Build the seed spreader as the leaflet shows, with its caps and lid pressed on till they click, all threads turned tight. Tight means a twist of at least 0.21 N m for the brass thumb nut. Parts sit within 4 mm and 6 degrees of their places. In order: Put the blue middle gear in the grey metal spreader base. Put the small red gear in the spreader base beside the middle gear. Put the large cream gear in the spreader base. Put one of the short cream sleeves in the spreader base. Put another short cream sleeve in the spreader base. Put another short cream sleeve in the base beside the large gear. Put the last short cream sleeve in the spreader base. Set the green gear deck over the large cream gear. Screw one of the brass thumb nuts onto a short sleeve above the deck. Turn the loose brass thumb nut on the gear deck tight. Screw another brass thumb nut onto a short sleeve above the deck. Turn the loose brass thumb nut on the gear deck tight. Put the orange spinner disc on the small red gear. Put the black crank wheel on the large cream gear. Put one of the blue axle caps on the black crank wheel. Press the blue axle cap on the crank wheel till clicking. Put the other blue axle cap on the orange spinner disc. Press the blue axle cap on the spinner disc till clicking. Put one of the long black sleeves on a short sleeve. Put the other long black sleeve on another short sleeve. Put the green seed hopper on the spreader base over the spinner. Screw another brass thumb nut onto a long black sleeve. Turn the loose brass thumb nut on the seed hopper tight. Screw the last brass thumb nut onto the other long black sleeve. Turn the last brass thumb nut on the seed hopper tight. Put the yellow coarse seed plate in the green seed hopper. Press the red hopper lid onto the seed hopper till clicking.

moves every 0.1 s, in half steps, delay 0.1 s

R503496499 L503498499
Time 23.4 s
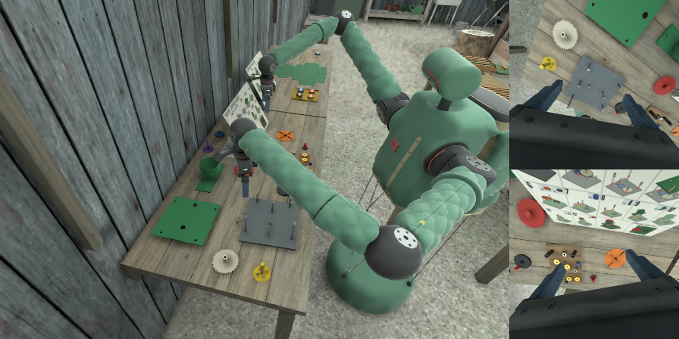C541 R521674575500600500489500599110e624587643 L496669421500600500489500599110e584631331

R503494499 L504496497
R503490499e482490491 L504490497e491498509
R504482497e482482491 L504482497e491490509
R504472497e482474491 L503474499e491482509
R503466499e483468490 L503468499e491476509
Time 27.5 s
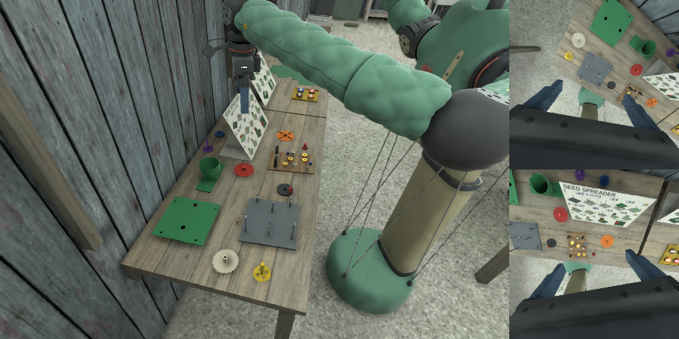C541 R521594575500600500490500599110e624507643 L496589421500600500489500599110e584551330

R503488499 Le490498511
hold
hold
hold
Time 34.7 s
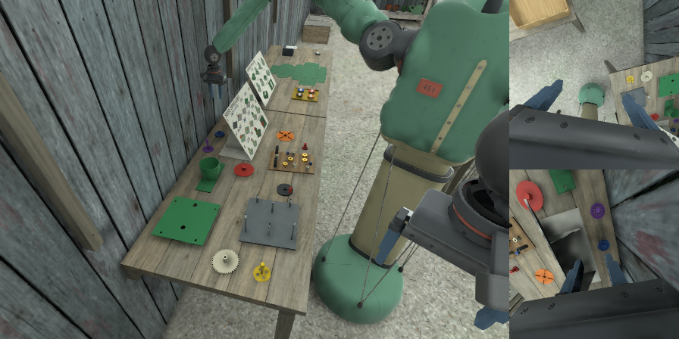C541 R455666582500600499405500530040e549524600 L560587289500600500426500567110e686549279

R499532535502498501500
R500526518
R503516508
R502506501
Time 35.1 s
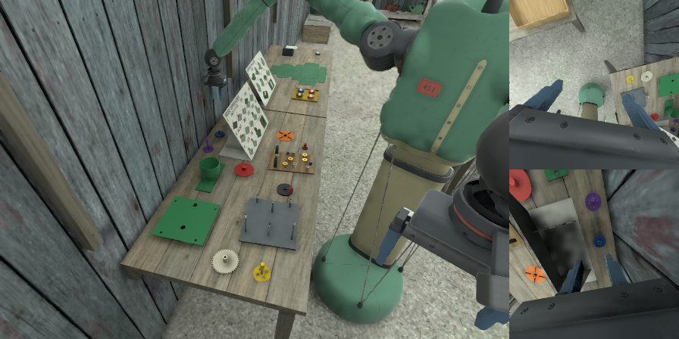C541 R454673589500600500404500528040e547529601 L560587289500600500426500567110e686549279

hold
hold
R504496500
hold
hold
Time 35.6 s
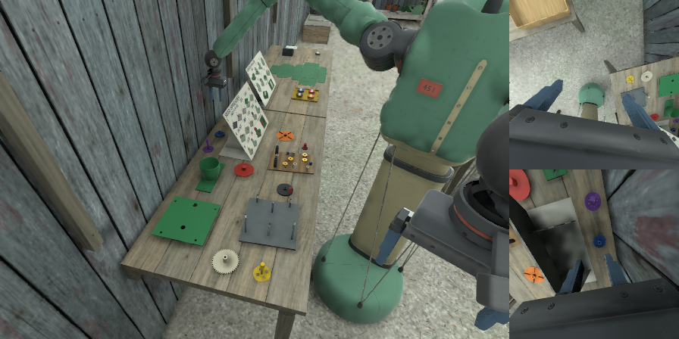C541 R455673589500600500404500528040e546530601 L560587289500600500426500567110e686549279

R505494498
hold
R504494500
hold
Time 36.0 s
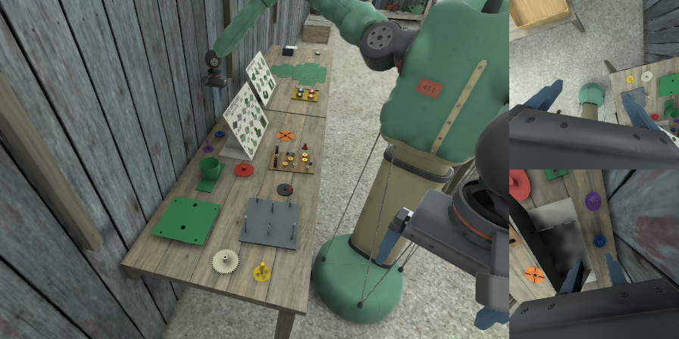C541 R455673589500600500404500528040e547530601 L560587289500600500426500567110e686549279

hold
R503512504
R503532508
R500556513
R499576520
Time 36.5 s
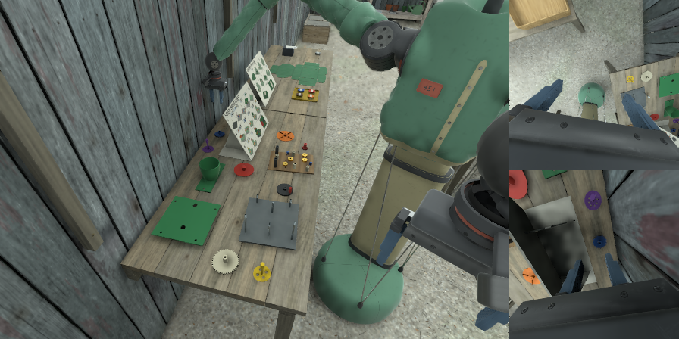C541 R455678590500600500404500528040e545532601 L560587289500600500426500567110e686549279

R499592520
R500600522
R500602524
R500600524
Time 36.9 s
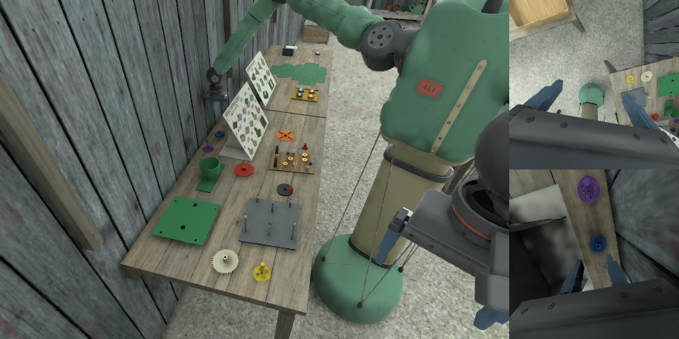C541 R454699595500600499404500528040e537544599 L560587289500600500426500567110e686549279

R501592521
R500578518
R500564513
R501548507
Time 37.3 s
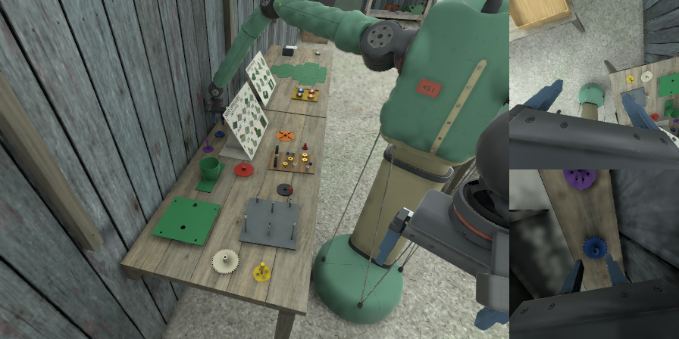C541 R453719599500600499404500528040e528558594 L560587289500600500426500567110e686549279

R503532504
R504518502
hold
hold
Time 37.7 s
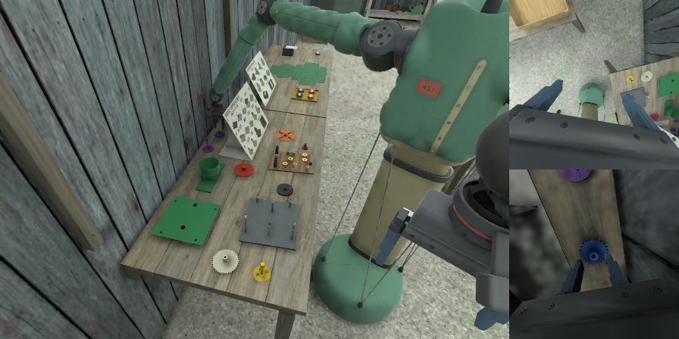C541 R453725600500600500404500528040e524564592 L560587289500600500426500567110e686549279

hold
R503508499
R503520499
R503530499
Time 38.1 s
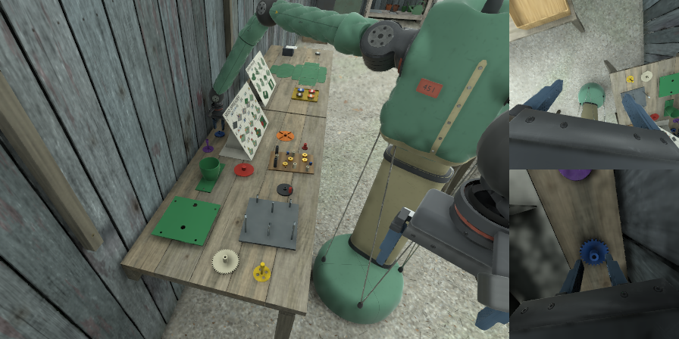C541 R453727599500600500404500528040e524565591 L560587289500600500426500567110e686549279

R502528501
R503524499
R502516501500500500460
hold
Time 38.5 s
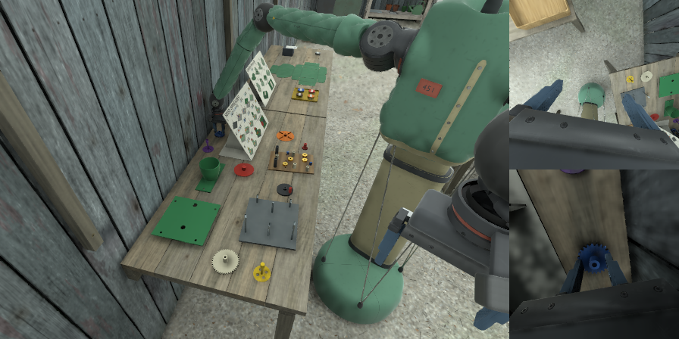C541 R453733599500600500404500528040e521570589 L560587289500600500426500567110e686549279

hold
R504496500
R503494499
R503478499
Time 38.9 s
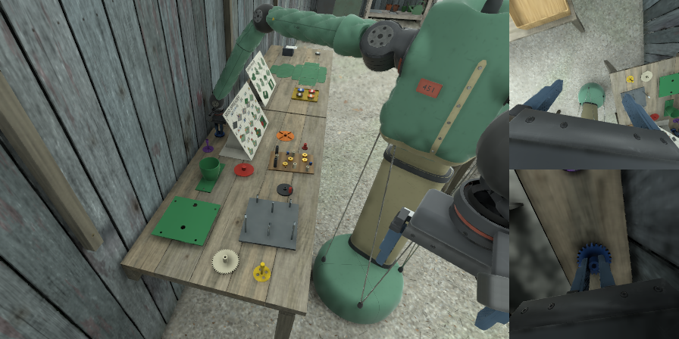C541 R453734600500600500404500528017e520571588 L560587289500600500426500567110e686549279

R503458499
R504440500
R506426496
R510412483
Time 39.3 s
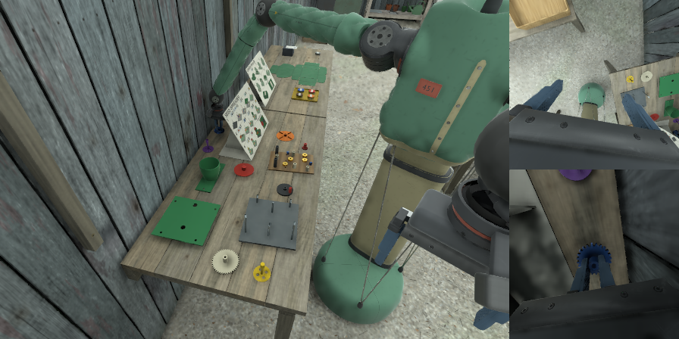C541 R453725599500600500404500528017e524566591 L560587289500600500426500568110e686549279

R515402469
R520388459
R524378449
R524370445
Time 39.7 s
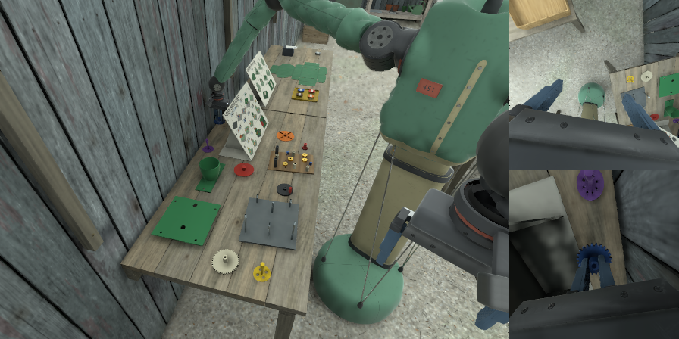C541 R456704592500600500404500528017e533550597 L560587289500600500426500567110e686549279

R526370441
R526374441
R528378436
R536394420e528436491
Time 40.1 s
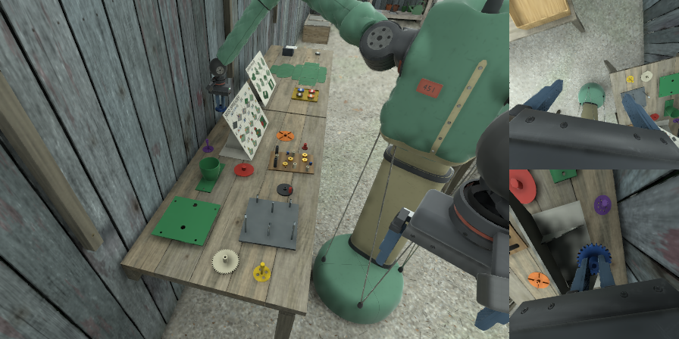C541 R461677580500600500404500528017e545530600 L560587289500600500426500567110e686549279

R542416403
R548448386
R552474374
R553490370
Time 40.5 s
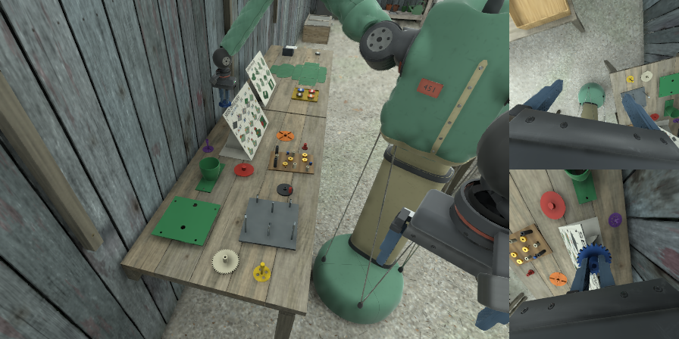C541 R470662558500600500404500528017e551517598 L560587289500600500426500567110e686549279

R555496371
R557500368
R556500374
R553508375
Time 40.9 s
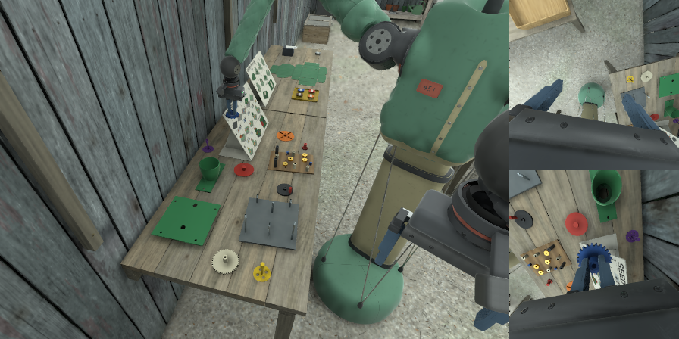C541 R481662530500600500404500528017e545515593 L560587289500600500426500568110e686549279

R555520371
R552536378
R551550380
R549560384e422636483
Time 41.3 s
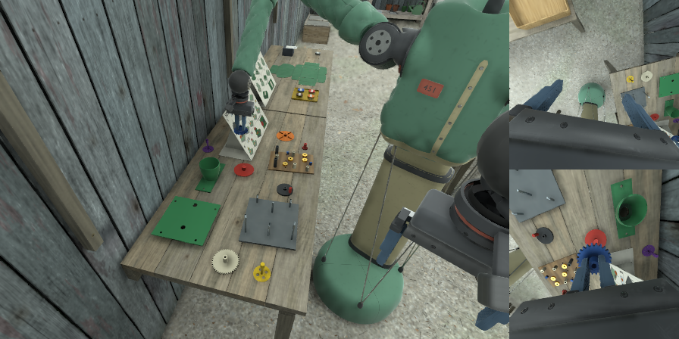C541 R492668503500600500404500528017e534525589 L560587289500600500426500567110e686549279

R547564387
R548568386499498502500
R549568388
R548566390
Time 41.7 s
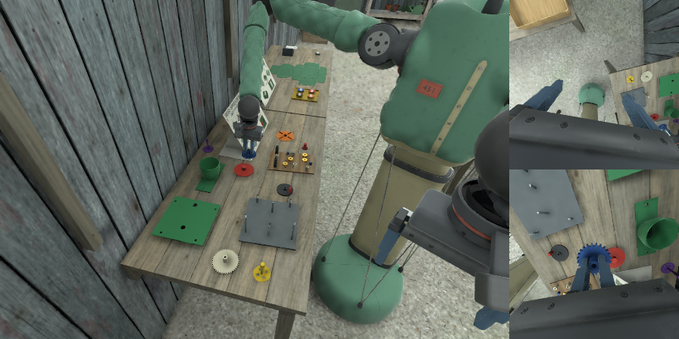C541 R501682479500600500404500528017e519553585 L560587289500600500426500567110e686549279

R548566390
R549566388
R547568387
R546566391e481664411
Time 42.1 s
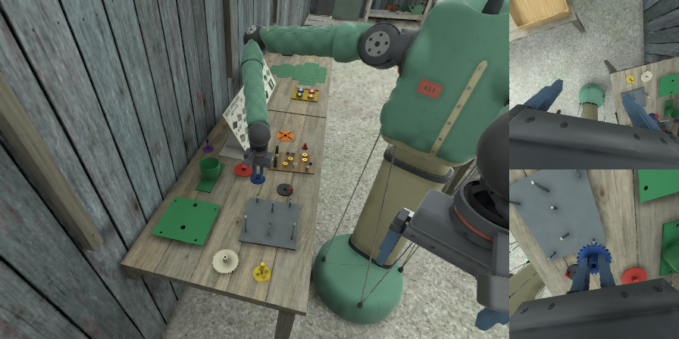C541 R511697455500600500404500528017e509589574 L560587289500600500426500567110e686549279

R547566394e488650405
R544560399e494632406
R538552412
R529542434
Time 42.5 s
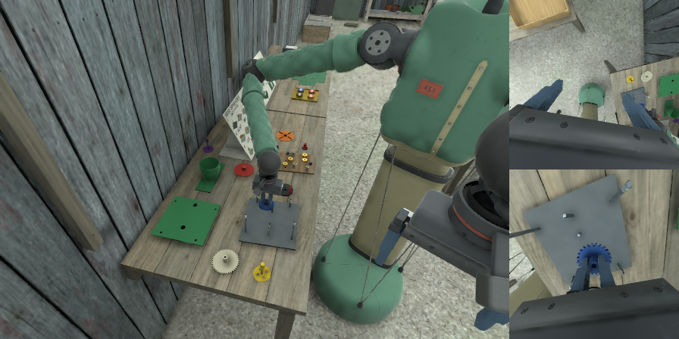C541 R520711433500600500404500528017e507620556 L560587289500600500426500567110e686549279

R522538453
R512530475
R506520492
R504508500
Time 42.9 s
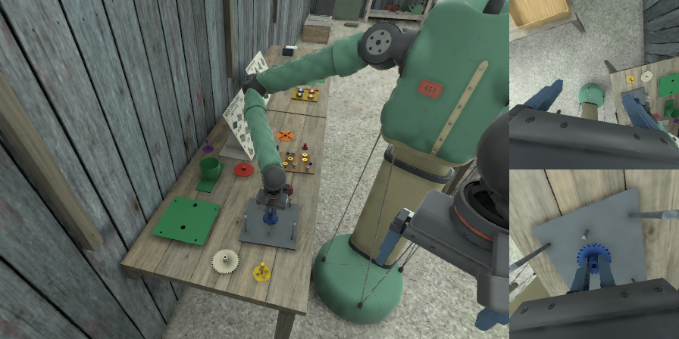C541 R523719424500600500404500528017e508632546 L560587289500600500426500567110e686549279

hold
hold
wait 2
R502498501
R501498503
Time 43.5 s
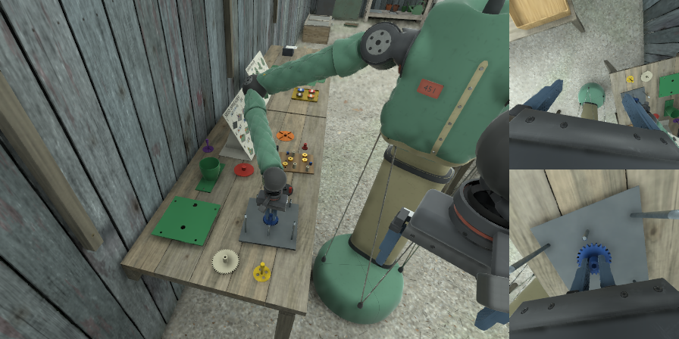C541 R523720424500600500404500528017e508633546 L560587289500600500426500567110e686549279

hold
R502496501
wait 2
R501504498
R502514496
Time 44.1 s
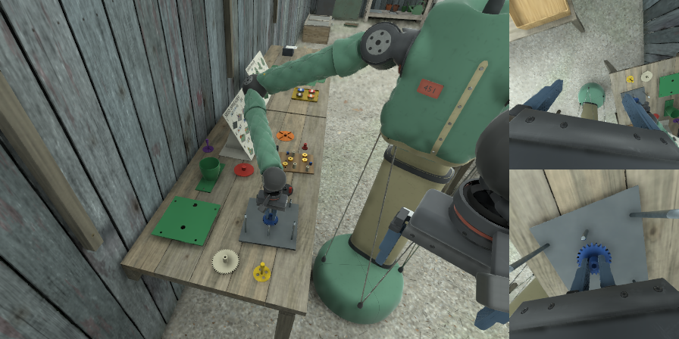C541 R523720424500600500404500528017e508633546 L560587289500600500426500568110e686549279

R502516496
R503514499
R503512499
R503514499
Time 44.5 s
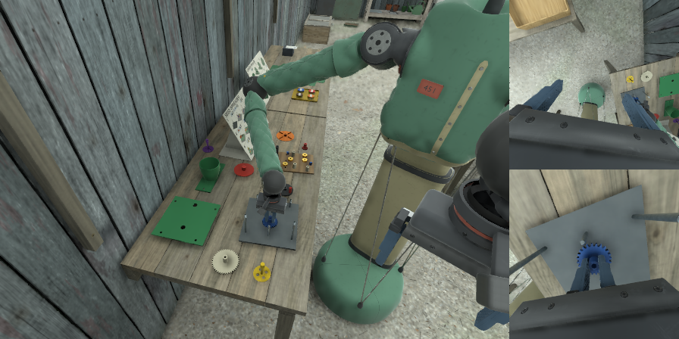C541 R523724424500600500404500528017e509635545 L560587289500600500426500567110e686549279

R503520499
R502524501
R502520501
R502514501
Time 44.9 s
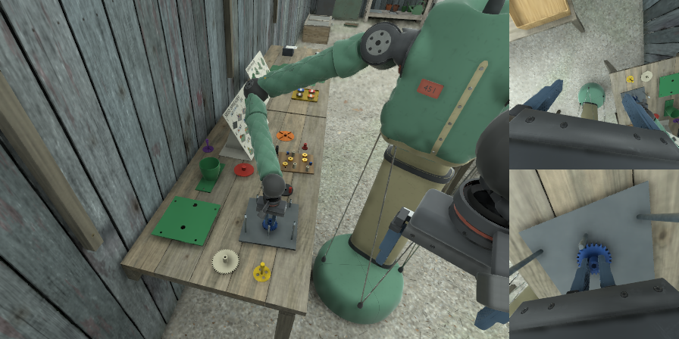C541 R523729423500600500404500528017e510637544 L560587289500600500426500567110e686549279

R502506501
hold
hold
R502498501500502500513
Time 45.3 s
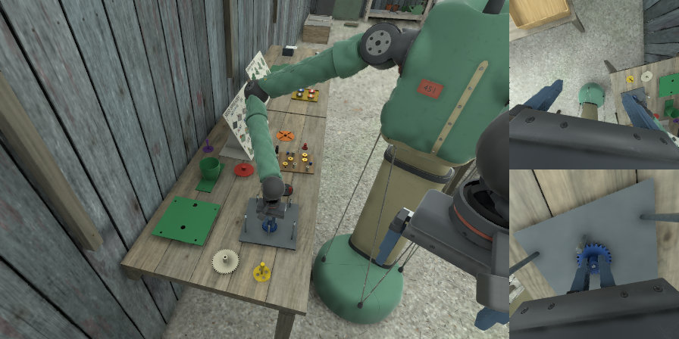C541 R523731423500600500404500528017e510638544 L560587289500600500426500567110e686549279

hold
hold
hold
R504494500
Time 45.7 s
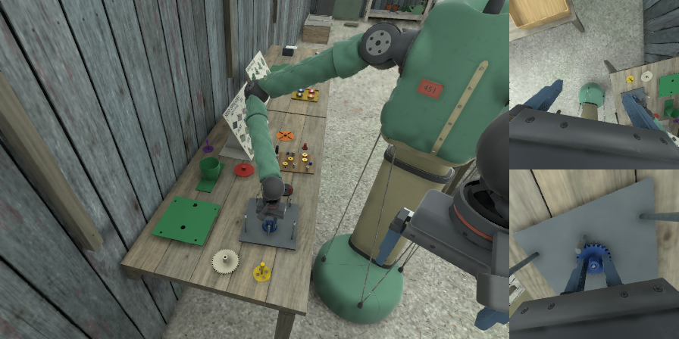C541 R522731424500600500404500528030e510638544 L560587289500600500426500567110e686549279

R504480500
R503464499
R502442501
R504424502
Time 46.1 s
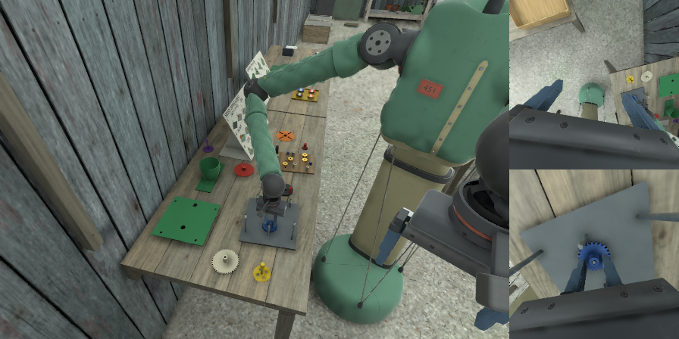C541 R523726423500600500404500529030e510637545 L560587289500600500426500567110e686549279

R504412500
R503406499
R503402499
R502402501
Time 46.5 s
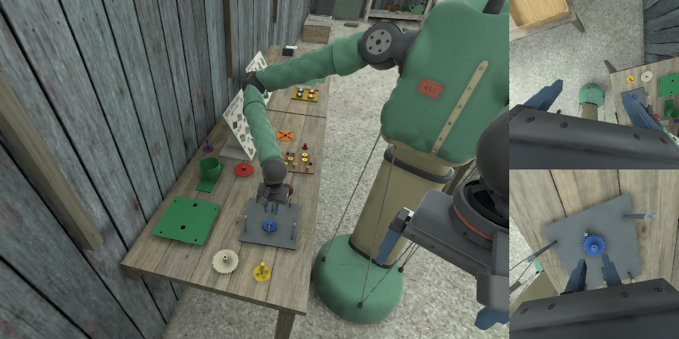C541 R523708424500600500404500528030e507630547 L560587289500600500426500567110e686549279

R502400501e480466495
R504398500e479464492
R503392499
R504392500
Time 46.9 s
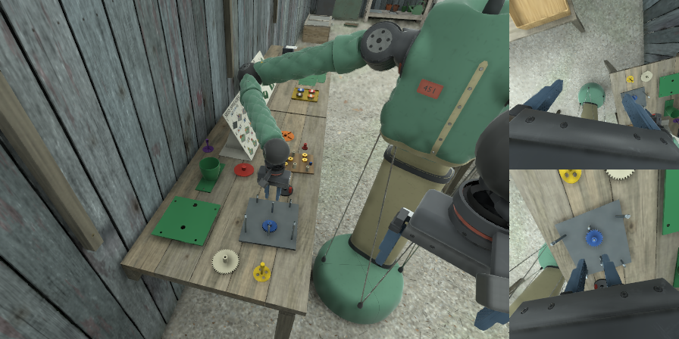C541 R523687424500600500404500528030e503621548 L560587289500600500426500567110e686549279

R504390502
R502392501
R503390499
R504394500
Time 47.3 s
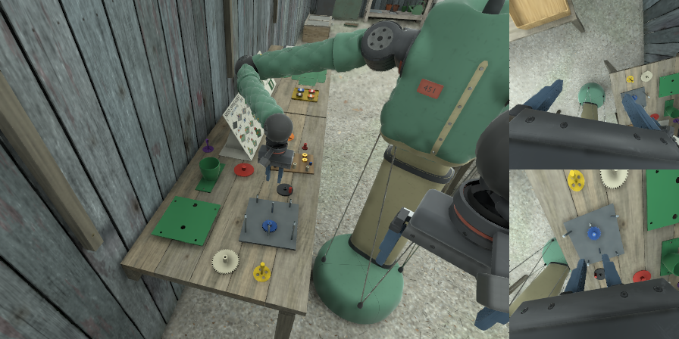C541 R523664424500600499404500528030e500613548 L560587289500600500426500567110e686549279

R502404501
R502414501
R504428500
R504444500
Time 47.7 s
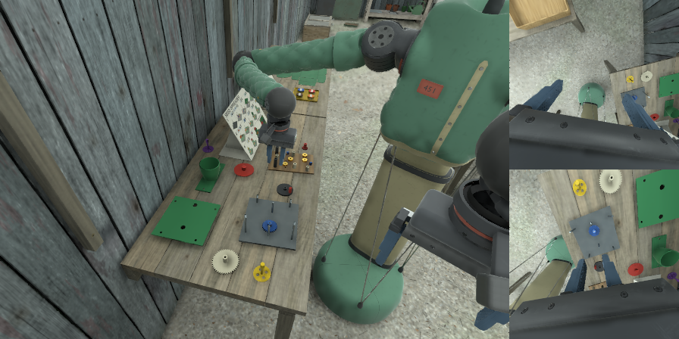C541 R523644424500600500404500528030e497607547 L560587289500600500426500567110e686549279

R503458499
R504474502
R504486502
hold
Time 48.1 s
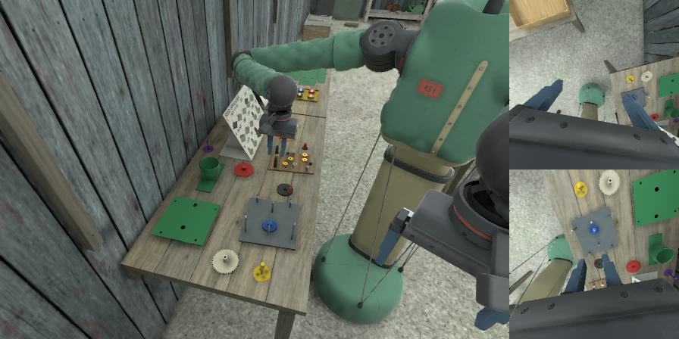C541 R523637424500600500404500528030e496605545 L560587289500600500426500567110e686549279

hold
R503496499
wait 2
R504496500
hold
